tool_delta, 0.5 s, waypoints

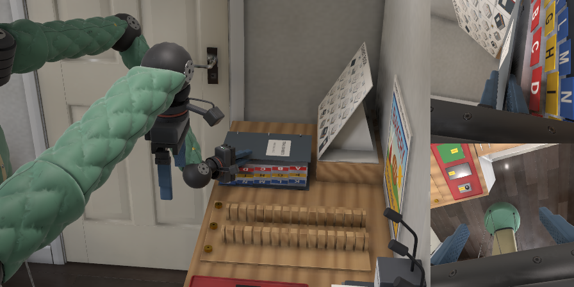R -90 594 1034, 0 100 0, -15 0 -99, 110. L 80 986 1838, 76 7 65, -1 100 -8, 14. Base. Camera 1081, -1 46 89, 100 2 0

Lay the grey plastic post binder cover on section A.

R500500500 L499500465488500490499 B500500500
